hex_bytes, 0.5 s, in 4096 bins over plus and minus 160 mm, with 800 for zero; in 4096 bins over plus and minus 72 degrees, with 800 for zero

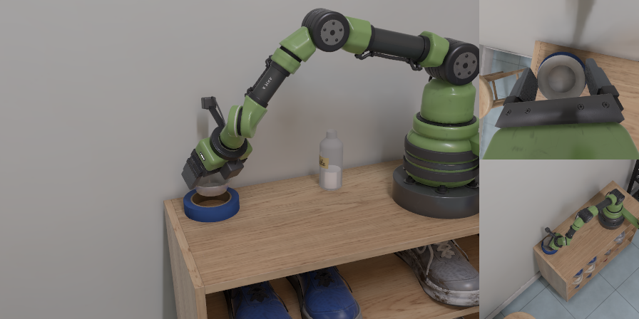R -81 419 934, -41 75 53, 79 0 61, 82. Camera 1119, -2 39 92, 100 5 0

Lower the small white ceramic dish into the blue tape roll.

7B87F08617F27FF80D2E5
